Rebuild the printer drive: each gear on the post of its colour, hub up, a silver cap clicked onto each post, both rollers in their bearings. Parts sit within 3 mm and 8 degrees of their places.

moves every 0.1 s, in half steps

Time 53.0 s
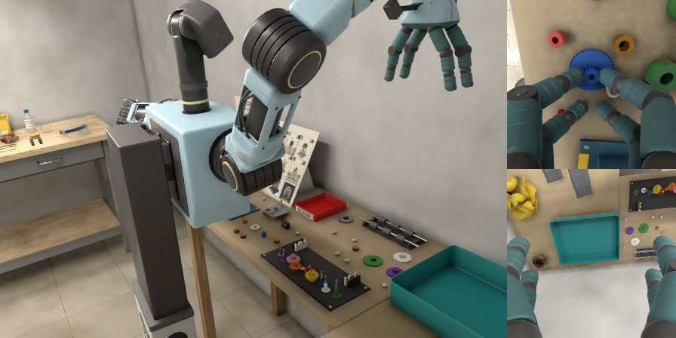C520 R570530434500600500456500590112t519434631i519566631m481566631r481434631e509512408 L438672644500600500580500559012t518514631i519486630m481490630r481510629e393573600

Li500505499m500504499r500497499
hold
Lt500496499r500498500
Li500506498
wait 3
L500500497
L501500496
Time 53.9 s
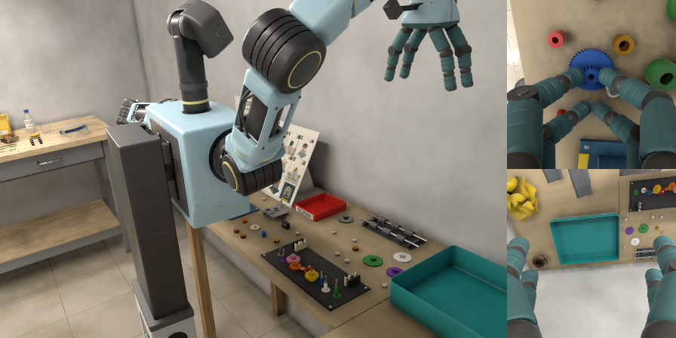C520 R570530434500600500456500590112t519434631i519566631m481566631r481434631e509512408 L438672644500600500580500559011t519513631i519486631m481492629r481508629e393573600

hold
hold
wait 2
L496492499
L493482499
L494466498
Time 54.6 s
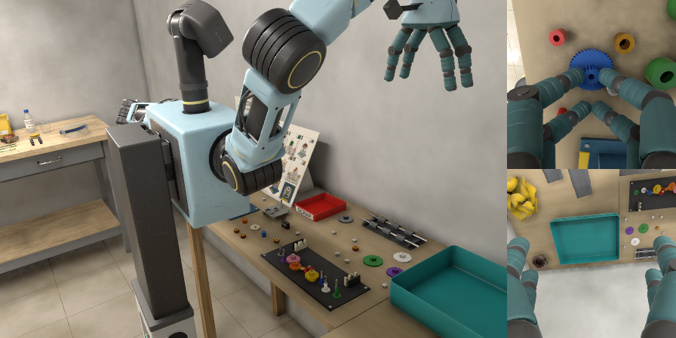C520 R570530434500600500456500590112t519434631i519566631m481566631r481434631e509512408 L438671643500600500580500559011t519513631i519486631m481492629r481508629e393573599

L497452498
L500426497
L500402500e469494465
L501380498e469496462
L502368494
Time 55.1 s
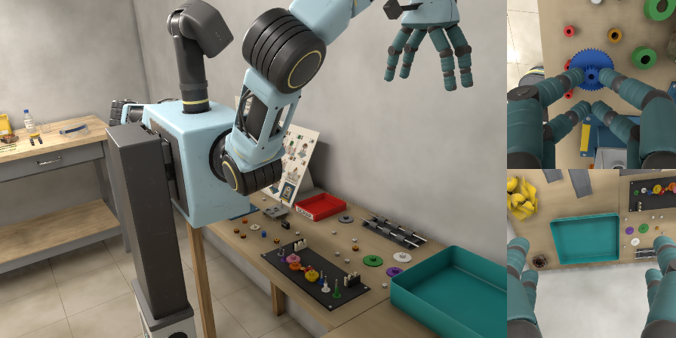C520 R570530434500600500456500590112t519434631i519566631m481566631r481434631e509512408 L437658643500600500580499559011t519513631i519486631m481492629r481508629e387572593

L515368481
L530376462499496502500
L554402438497494500500e495494493
L573432417497490500500e502504501
L587464403498488499500
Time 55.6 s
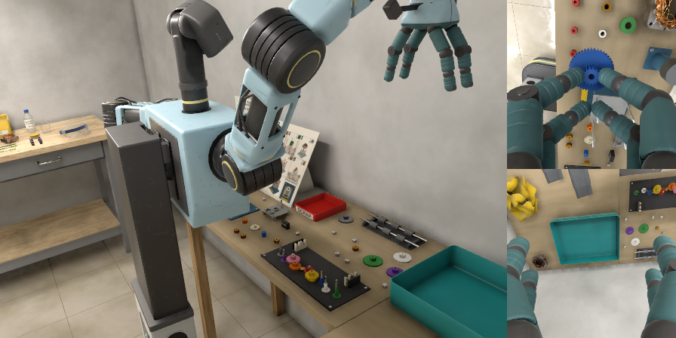C520 R570530434500600500456500590112t519434631i519566631m481566631r481434631e509512408 L445633635500600500579500562011t519513631i519486631m481492629r481508629e384570589

L592482397500488500500
L594494394498488499500
L596498392498488499500e537500547
L596500392498488499500e552506557
L597502390498488499500
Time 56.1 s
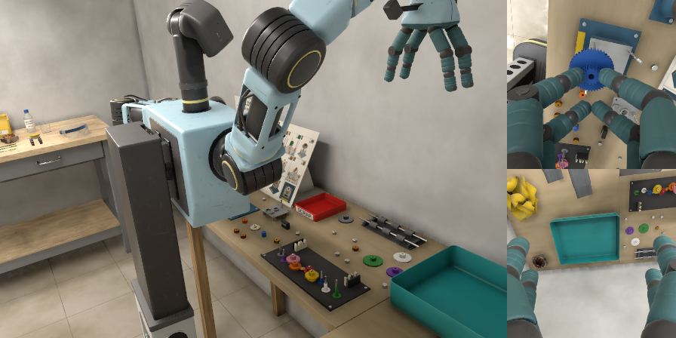C520 R570530434500600500456500590112t519434631i519566631m481566631r481434631e509512408 L464631614500600501573499568011t519513631i519486631m481492629r481508629e390570597

L597500390498488499500
L597500390498490499500
L594500391497490500500
L591500388498488499500
L589498387497488498500
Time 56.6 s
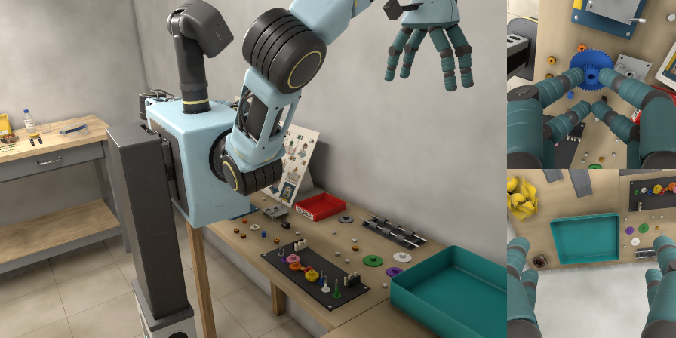C520 R570530434500600500456500590112t519434631i519566631m481566631r481434631e509512408 L484631592499600501567500574011t519513631i519486631m481492629r481508629e411569612

L587498383497488498500
L584498380497488498500e666494535
L581500378498488499500e673492517
L578500378498488499500e675492498
L575500376498488499500e671494480
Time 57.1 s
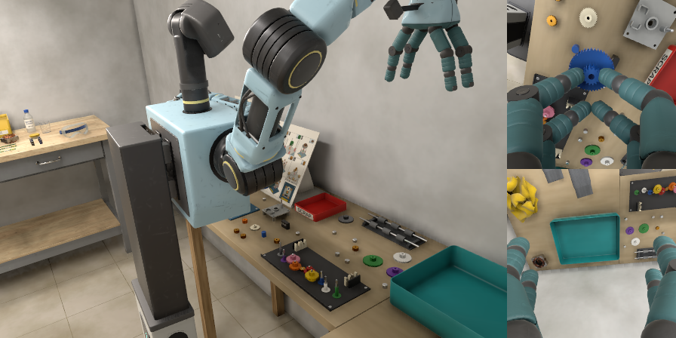C520 R570530434500600500456500590112t519434631i519566631m481566631r481434631e508512408 L500631571500600501561500579011t519513631i519486631m481492629r481508629e445568619

L572498373498488499500
L569498371498488499500
L564498370498488499500
L563500369498490499500
L561500367497490498500
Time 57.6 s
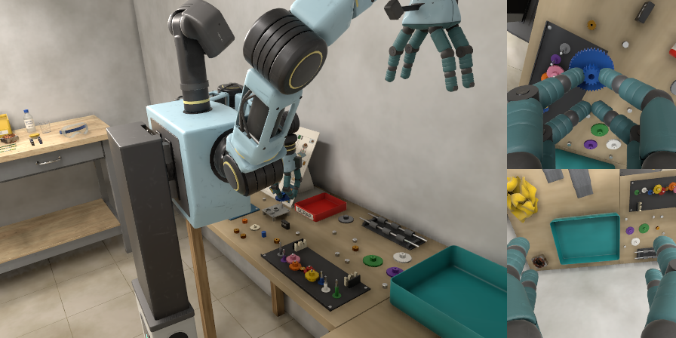C520 R570530434500600500456500590112t519434631i519566631m481566631r481434631e508512408 L516631543499600501554500584011t519513631i519486631m481492629r481508629e478568608

L561500367497488498500
L560500369497488498500e603500395
L562498370498488499500e591500388
L562498370500488497500
L560500372500488497500
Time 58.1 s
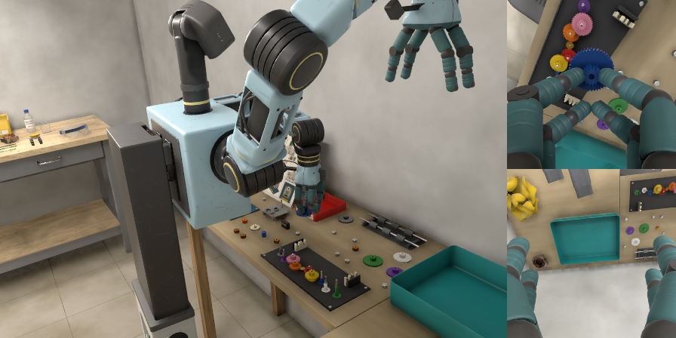C520 R570530434500600500456500590112t519434631i519566631m481566631r481434631e508512408 L529631519499600501548500588011t519513631i519486631m481492629r481508629e499569586

L558512375500488497500
L553526384497488498500
L544544405497490498500
L530558430
L520572455
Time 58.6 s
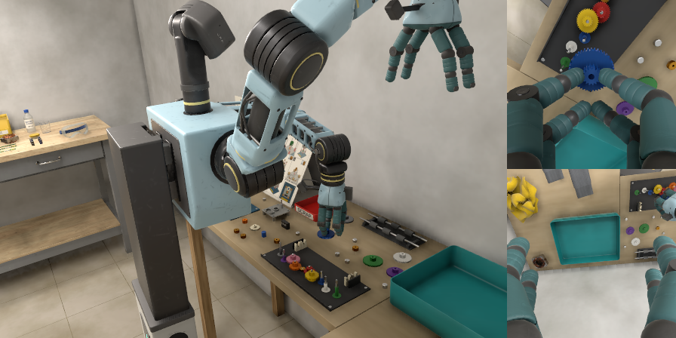C520 R570530433500600500456500590112t519434631i519566631m481566631r481434631e508512408 L541637494499600500540500592011t518513631i519486631m481492629r481508629e508573563

L511580473
L504586485
L501586493
L498578499
L497564500
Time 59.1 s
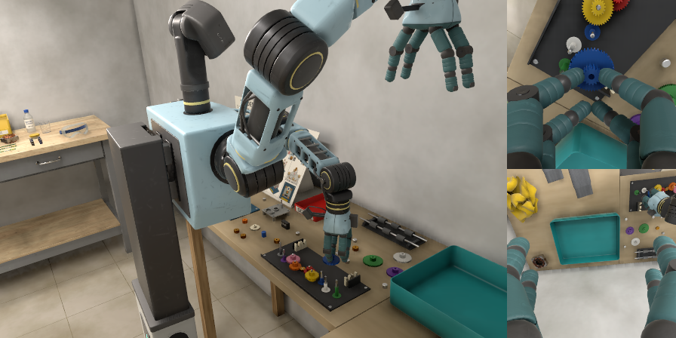C520 R570530434500600500456500590112t519434631i519566631m481566631r481434631e508512408 L543654491500600500540500592011t518513631i519486631m481492629r481508629e508581557

L497540500
hold
hold
hold
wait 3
L495498503
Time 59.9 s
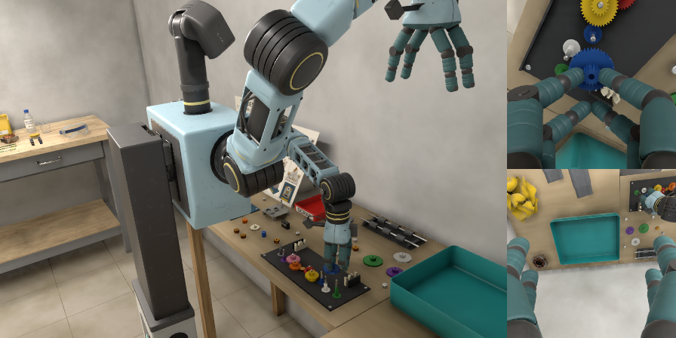C520 R570530434500600500456500590112t519434631i519566631m481566631r481434631e508512408 L543659491500600500540500592011t518513631i519486631m481492629r481508629e507584556

hold
hold
hold
hold
L483500509
L468500515i499507498
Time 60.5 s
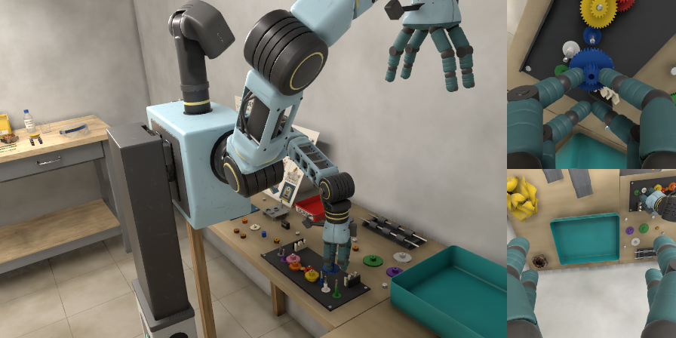C520 R570530434500600500456500590112t519434631i519566631m481566631r481434631e508512408 L542659491500600500540500592011t518513631i519486631m481492629r481508629e507584557

L462502519
L466504517
L479508511
L488512506
L494514501i499506498
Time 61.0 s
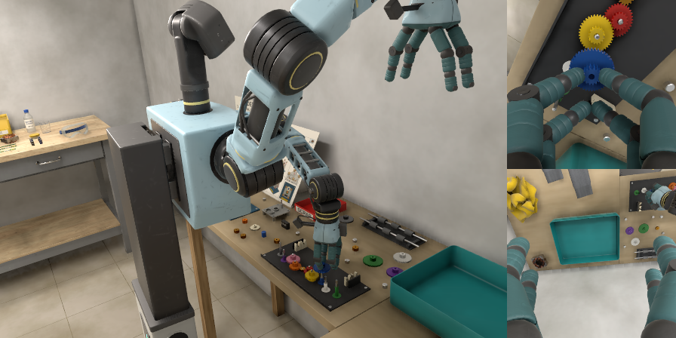C520 R570530434500600500456500590112t519434631i519566631m481566631r481434631e508512408 L537660494500600500540500592011t518514631i519486631m481492629r481508629e507584561

L497514500
L497516500
L497522500
L497526500
L499528502t500497499i499506498
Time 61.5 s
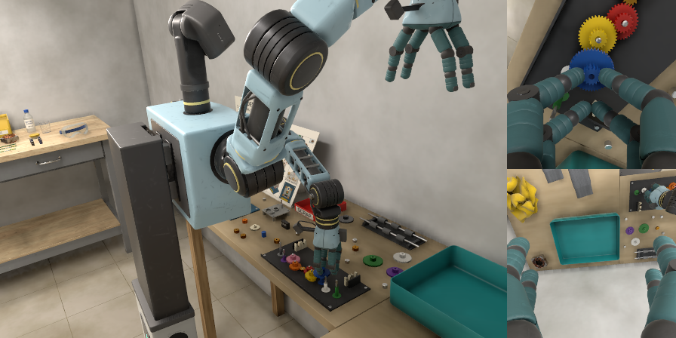C520 R570530434500600500456500590112t519434631i519566631m481566631r481434631e508512408 L536664494500600500540500592011t518514631i519486631m481492629r481508629e506586560

L499520502i499506498
L496512502i499506498
Li499506498
Li499506498
Li499506498
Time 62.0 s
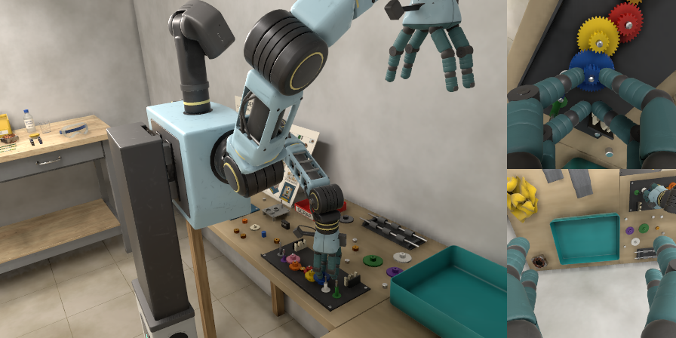C520 R570530434500600500456500590112t519434631i519566631m481566631r481434631e508512408 L536667494500600500540500592011t518514631i519486631m481492629r481508629e506587560

L499498502i499506498
R494508501t500512500i500488500m500488500r500512500 Lt500499500i499503499
R493526499500498500500e501514476 Lt500501500i500501500
R488554499500494500500t500511500i500489500m500489500r500511500e496528456 L497490500t500502500i500498500m500498500r500502500
R484584495500490500500t500510499i500490499m500490499r500510499 L497472500t500504500i500496500m500495500r500505500
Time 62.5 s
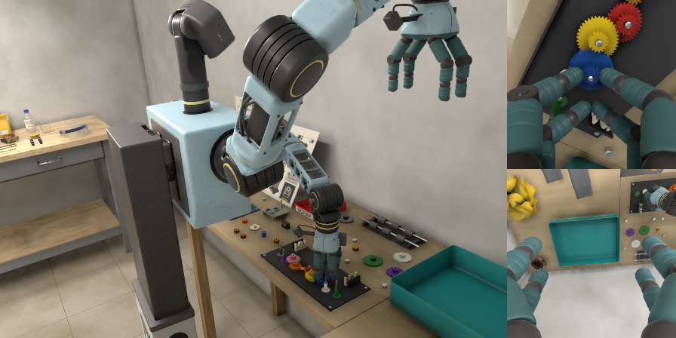C520 R570534433500600500455500589093t519446631i519555632m481555632r481445632e508514405 L536667494500600500540500592013t518515631i519485631m481492629r481508629e506587560

R481610492500488500500t500511500i500490500m500490500r500510500 L492456514t500504500
R478626493500486500500t500511500i500489500m500489500r500511500 L481448536t500502500m500494501r500506501
R477632494500484500500t500512500i500489500m500489500r500511500 L469456568t500501500m500494501r500506501
R475634496500484500500t500511500i500489500m500489500r500511500 L457470596m500495501r500505501
R477636497500484500500t500512500i500489500m500489500r500511500 L448484617m500496501r500504501
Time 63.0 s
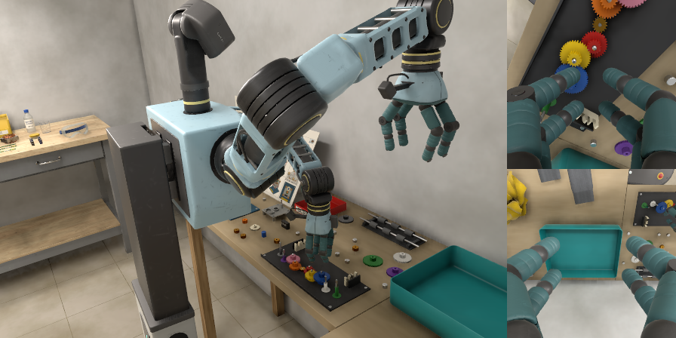C520 R566559431500600500446500584061t519463631i519540631m481540631r481460631e505526391 L533658503501600500540500592020t518518631i519482631m481484630r481516630e505581571

R477636497500484500500t500512500i500489500m500489500r500511500 L444490626
R477636494500486500500t500512500i500488500m500488500r500512500 L443494631m500498501r500502501
R475636493500486500500t500512500i500488500m500488500r500512500 L443494631
R475634493500486500500t500506500i500488500m500488500r500512500 L440494631
R478634495500484500500t500504500i500494500m500494500r500506500 L440494631e409470599
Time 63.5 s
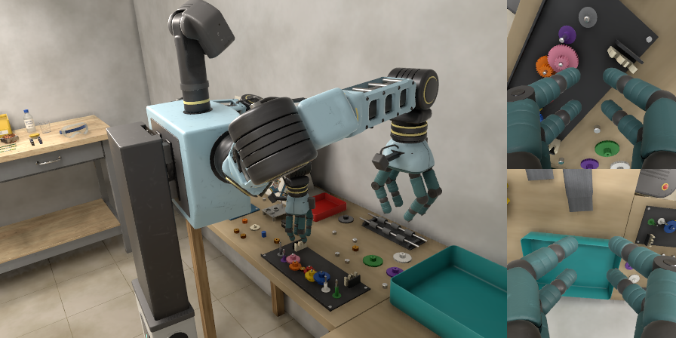C520 R562591430500600500437500577026t519480631i519522632m481522632r481478632e501537384 L520657532501600499540500592020t518518631i519482631m481482631r481518631e491577596

R482634504500484500500i500498499m500498499r500502499 L440494631
R486634514498484499500t500505499i500494498m500494498r500506498 L441496629
R492630532498482499500t500501500i500497500m500497500r500503500 L441496629
R502624552498482499500i500498500m500498500r500502500 L443496631
R513612571501480498500 L440496631e365478551
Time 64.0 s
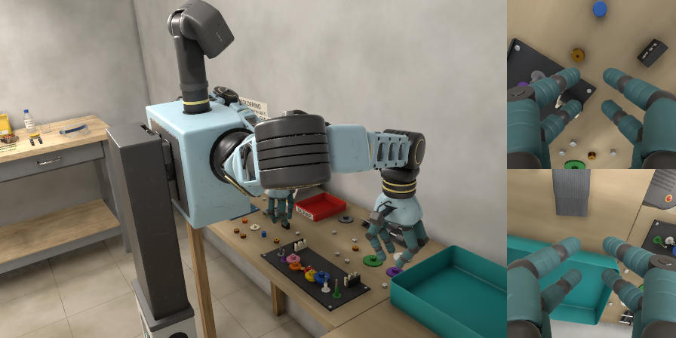C520 R561619435499600499427500569020t519482631i519518631m481518631r481482631e508541383 L509656558501600499540501592020t518518631i519482631m481482631r481518631e468572613

R522596591501480498500t500499500 L441494632
R531580606501482498500 L441494629
R538564617501484498500 L443494623
R543554620501486498500e602714565 L450496608
R545546624501486498500e588694592 L460498586
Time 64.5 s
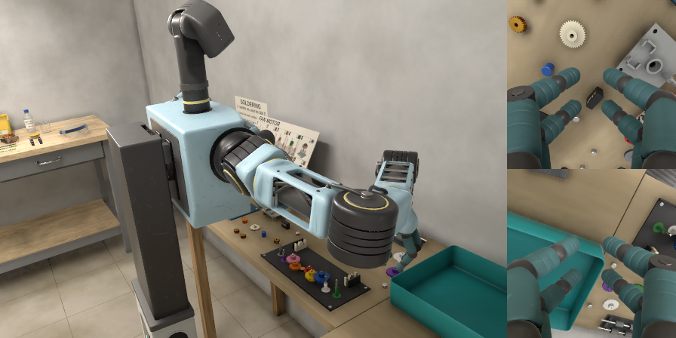C520 R567633455499600500419499559020t519482631i519518631m481518631r481482631e531573387 L499654581501600499540501592020t518518631i519482631m481482631r481518631e439569619

R545542627500484497500 L471500559
R545540630500484497500
R545540630500484497500 L492500514
R545540627500484497500
R543538626500484497500
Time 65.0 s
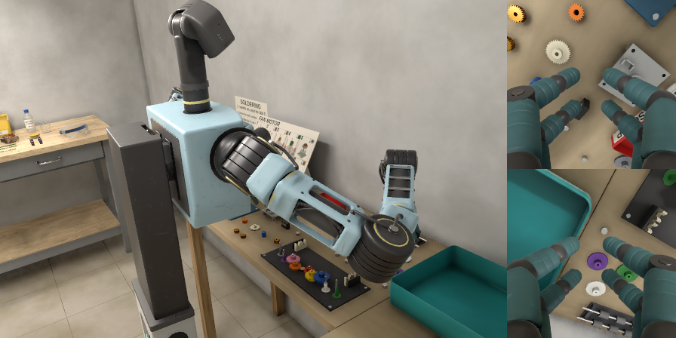C520 R577643481499600500413499549020t519482631i519518631m481518631r481482631e546599412 L496654589500600499540500592020t518518631i519482631m481482631r481518631e431570618

R545538624500484497500
R541542616500486497500
R534552598501488498500
R524562570501492498500
R514574537
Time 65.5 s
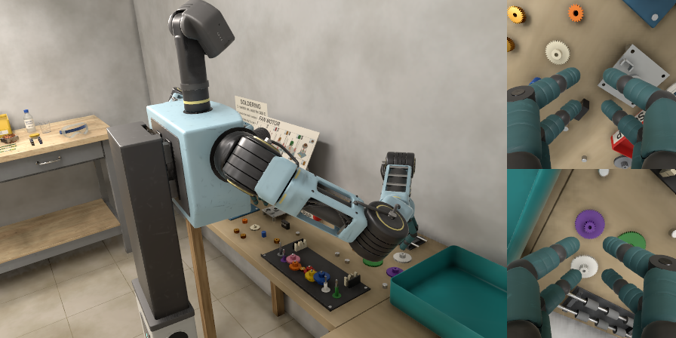C520 R585653504499600499408500540020t519482631i519518631m481518631r481482631e551604436 L496654589500600500540500592020t518518631i519482631m481482631r481518631e431570618

R506574512
R502568501
R500552497
hold
hold
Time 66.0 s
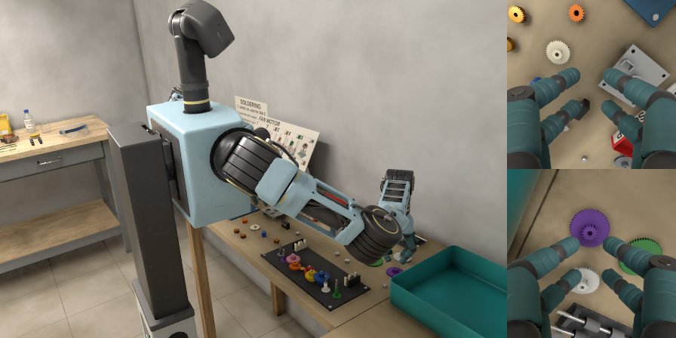C520 R586665506500600500408500540020t519482631i519518631m481518631r481482631e549607439 L496654589500600500540500592020t518518631i519482631m481482631r481518631e431570618

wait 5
R498498496 L500500497
hold
hold
L500498497
hold
hold
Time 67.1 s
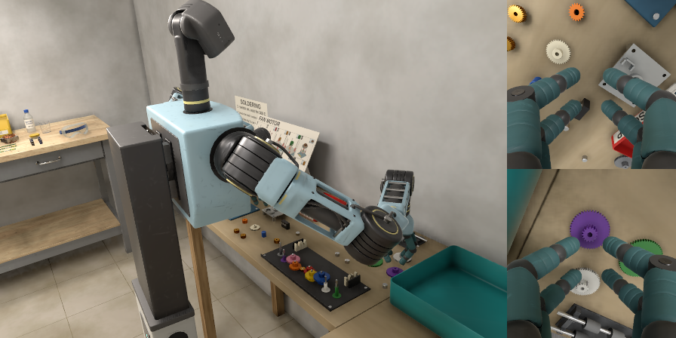C520 R586666506500600500408500540020t519482631i519518631m481518631r481482631e549607438 L496654589500600499540500592020t518518631i519482631m481482631r481518631e431570618

R500516497
R501530496
R501538496
R501532496
R500522497
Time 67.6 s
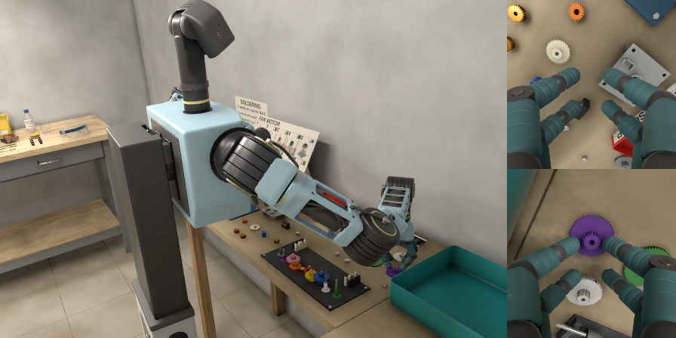C520 R586670505500600500408500540020t519482631i519518631m481518631r481482631e548609439 L496654589500600499540500592020t518518631i519482631m481482631r481518631e431570618

hold
hold
Rt500505500i500495500m500495500r500505500
hold
hold
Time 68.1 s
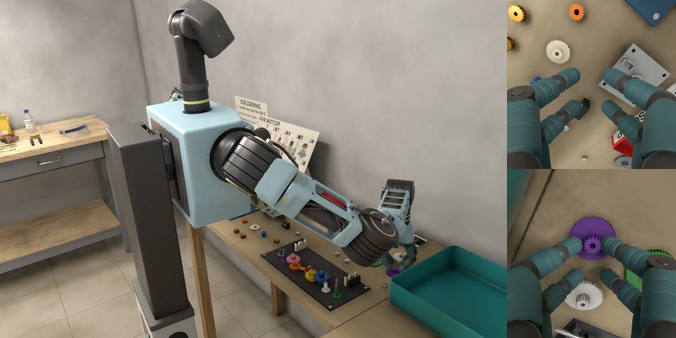C520 R586672505500600500408500540014t519485631i519516631m481515631r481485631e548609439 L496654589500600499540500592020t518518631i519482631m481482631r481518631e431570618

Rt500502499i500496499m500497499r500503499
Rt500503498i500494498m500496498r500504498
Rm500496498r500504498
Rt500505499i500493498m500495499r500505499
Ri500494498
